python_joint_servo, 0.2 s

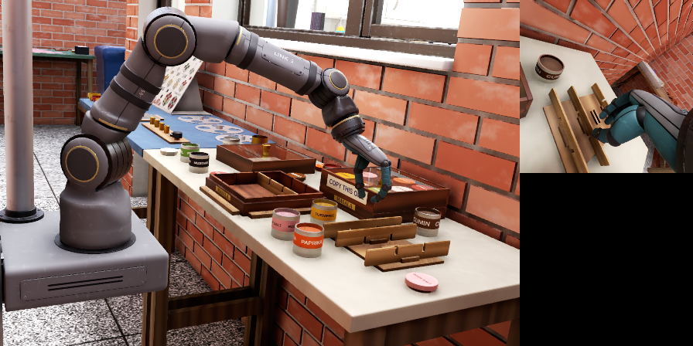R joints 41 22 28 91 -50 53 76, 518 -227 895, 2 -2 -100, 39 -92 2, 18, tips 13 24 104, 18 55 105, 3 54 105. Torso joints 400. Base. Camera -149 -1016 1175, 46 85 -25, 89 -45 9
arm.servo_j([0.713, 0.377, 0.491, 1.582, -0.871, 0.932, 1.320])
arm.gripper.move(0.018)
arm.move_thumb(0.013, 0.024, 0.104)
arm.move_index(0.018, 0.055, 0.105)
arm.move_middle(0.003, 0.054, 0.105)
torso.move(0.400)
base.move(0.000, 0.000, 0.000)

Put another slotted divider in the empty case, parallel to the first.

arm.servo_j([0.680, 0.546, 0.413, 1.336, -0.889, 1.078, 1.385])
arm.move_thumb(0.013, 0.025, 0.104)
arm.move_index(0.017, 0.055, 0.105)
